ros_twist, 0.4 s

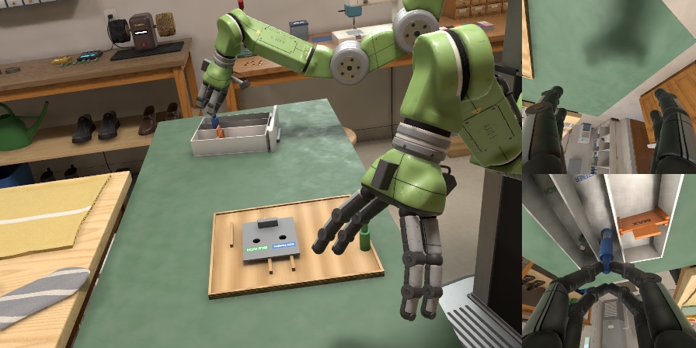R 591 -510 105, 37 -31 -87, 63 77 -1, 6, tips 18 -14 146, 18 8 146, -18 4 146, -18 -6 146. L 593 388 170, 48 12 -87, -23 97 0, 126, tips 18 74 147, 18 -74 147, -18 -75 147, -18 74 147. Base. Camera 817 782 551, -23 -86 -46, -94 33 -13

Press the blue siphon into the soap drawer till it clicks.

right_twist: {linear: {x: 0.000, y: 0.001, z: -0.024}, angular: {x: 0.00, y: 0.00, z: 0.00}}
right_gripper: {position: 0.000}
right_thumb: {thumb_x: 0.000, thumb_y: 0.000, thumb_z: 0.000}
right_index: {index_x: 0.000, index_y: 0.000, index_z: 0.000}
right_middle: {middle_x: 0.000, middle_y: 0.000, middle_z: 0.000}
right_ring: {ring_x: 0.000, ring_y: 0.000, ring_z: 0.000}
left_twist: {linear: {x: 0.000, y: 0.000, z: 0.000}, angular: {x: 0.00, y: 0.00, z: 0.00}}
left_gripper: {position: 0.126}
left_thumb: {thumb_x: 0.000, thumb_y: 0.000, thumb_z: 0.000}
left_index: {index_x: 0.000, index_y: 0.000, index_z: 0.000}
left_middle: {middle_x: 0.000, middle_y: 0.000, middle_z: 0.000}
left_ring: {ring_x: 0.000, ring_y: 0.000, ring_z: 0.000}
cmd_vel: {linear: {x: 0.000, y: 0.000}, angular: {z: 0.000}}
